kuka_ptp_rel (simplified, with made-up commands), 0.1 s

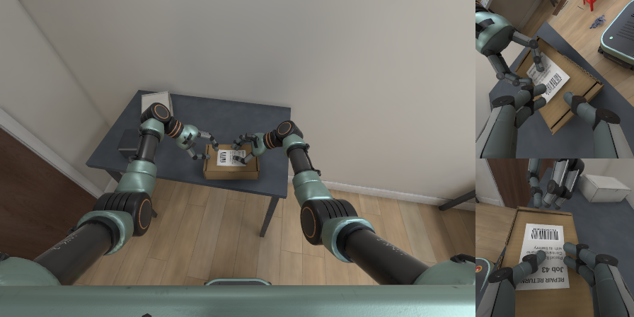R joints 33 -7 51 45 -74 -11, 616 6 863, 15 76 -63, 98 -1 22, 26, tips 0 -22 145, 12 21 146, -12 21 146. L joints 36 2 57 43 -94 -54, 598 104 892, -1 -66 -75, -57 62 -54, 26, tips 0 22 146, 12 -21 147, -12 -21 147. Torso joints 772. Base. Head 0 55. Camera 123 0 1523, 57 0 -82, 0 -100 0

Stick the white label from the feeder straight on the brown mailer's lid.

R: GRIP(32.3)
L: PTP_REL {A1 -1.56, A2 0.31, A3 2.17, A4 2.18, A5 1.02, A6 8.76}
L: GRIP(25.7)
